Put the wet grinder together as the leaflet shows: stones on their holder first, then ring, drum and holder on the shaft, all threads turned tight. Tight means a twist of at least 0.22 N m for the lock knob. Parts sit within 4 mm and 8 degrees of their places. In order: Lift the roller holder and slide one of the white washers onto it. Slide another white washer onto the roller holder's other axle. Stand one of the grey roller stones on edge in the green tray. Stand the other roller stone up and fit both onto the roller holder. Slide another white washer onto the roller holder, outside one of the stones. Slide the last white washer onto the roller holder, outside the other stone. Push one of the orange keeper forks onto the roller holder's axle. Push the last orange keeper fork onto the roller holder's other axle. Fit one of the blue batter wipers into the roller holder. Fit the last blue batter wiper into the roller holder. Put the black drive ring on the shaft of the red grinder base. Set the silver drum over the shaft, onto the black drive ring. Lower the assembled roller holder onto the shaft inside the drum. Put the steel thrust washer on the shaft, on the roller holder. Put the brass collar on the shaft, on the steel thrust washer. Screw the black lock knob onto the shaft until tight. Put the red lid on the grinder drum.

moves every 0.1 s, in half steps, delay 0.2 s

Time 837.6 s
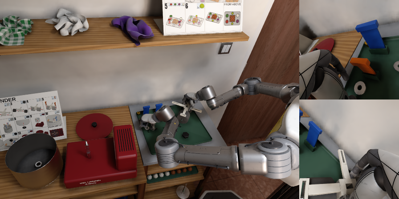C542 R586747509497600498447500585019t515528633i517577635m507548568r489546560e687699515 L518763473498600500591502459020t515475622i517424624m507453581r489457571e537687375

Rt501540483 L502502500
Rt501540483 L503508503
Rt501540483 L506516508
Rt501540483 L507522512
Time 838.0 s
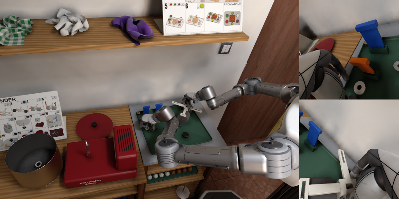C542 R586747509497600498447500585019t515528633i517577635m507548568r489546560e687699515 L518764474498600500591502459020t515475622i517424624m507453581r489457571e538688376

Rt501540483 L508518510
Rt501540482 L505510505501500502500
Rt501540482 L504504501
Rt501540483
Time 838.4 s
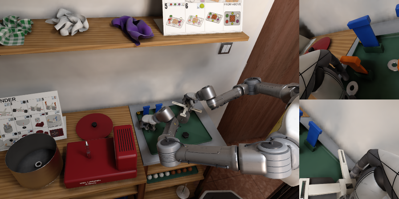C542 R586747509497600498447500585019t515528633i517577635m507548568r489546560e687699515 L519768476498600500591502459021t515475622i517424624m507453581r489457571e540691379

Rt501540483
Rt501540483
Rt501540483
Rt501540482
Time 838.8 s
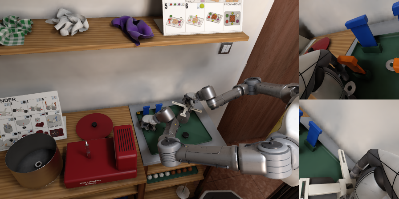C542 R586747509497600498447500585019t515528633i517577635m507548568r489546560e687699515 L519768476497600501591503459020t515475622i517423624m507453581r489457571e541691379

Rt501540482 L503502497
Rt501540483
Rt501540483 Lt500499501i500501500
Rt501540483 Lt501496501i501505500
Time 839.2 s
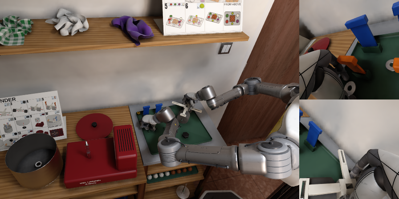C542 R586747509497600498447500585019t515528633i517577635m507548568r489546560e687699515 L519768476497600501591503459020t516475622i517423624m507453581r489457571e541691379

Rt501540482
Rt501540482 Lt501495500i501505500
Rt501540483 Lt501495500i500505500
Rt501540483 Li500505500
